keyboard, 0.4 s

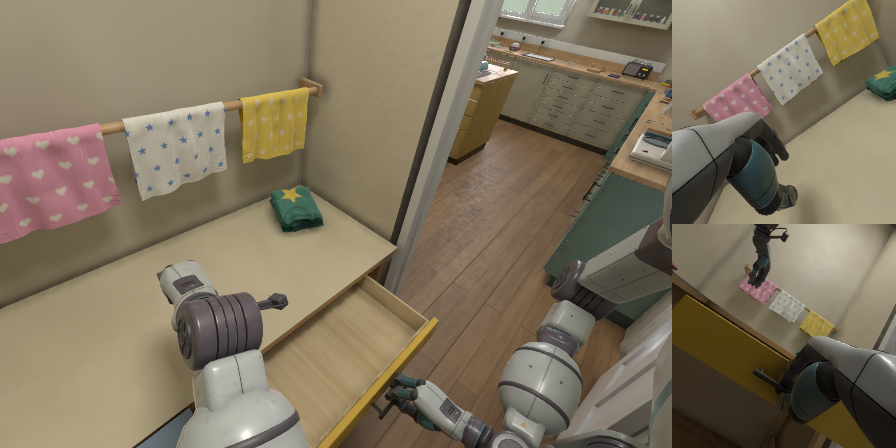R 240 805 374, -50 73 46, -54 -68 50, 0, tips 22 51 151, 30 68 154, 7 64 152. L -213 537 395, -24 94 25, 63 35 -69, 43, tips 21 -26 153, 29 -90 155, 6 -90 154. Base. Camera 1526, 7 61 79, 99 -12 0

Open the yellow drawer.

R> d7 r15 s6 k2 l3 z24 thumb 0 -14 2 index 0 9 1 middle -1 15 2 L> a14 r44 w41 e1
